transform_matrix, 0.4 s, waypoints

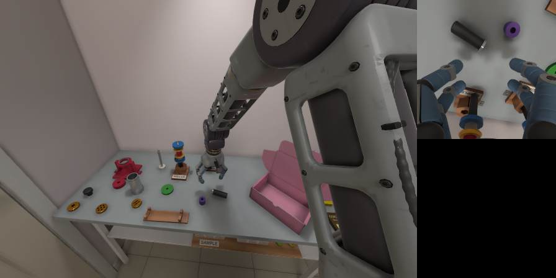R 778 231 880, 8 7 -99, -38 92 3, 68, tips 19 -42 147, 18 42 147, -18 42 147, -18 -43 147. Base. Camera 317 198 1360, 85 8 -52, 9 -100 0
matrix: -0.922 -0.380 0.080 0.778 -0.375 0.924 0.070 0.231 -0.101 0.035 -0.994 0.880; gripper: 0.068; thumb: 0.019 -0.042 0.147; index: 0.018 0.042 0.147; middle: -0.018 0.042 0.147; ring: -0.018 -0.043 0.147
base: 0.000 0.000 0.000

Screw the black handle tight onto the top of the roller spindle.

matrix: -0.646 -0.762 0.041 0.764 -0.761 0.647 0.049 0.205 -0.064 0.001 -0.998 0.862; middle: -0.018 0.043 0.147; ring: -0.018 -0.042 0.147
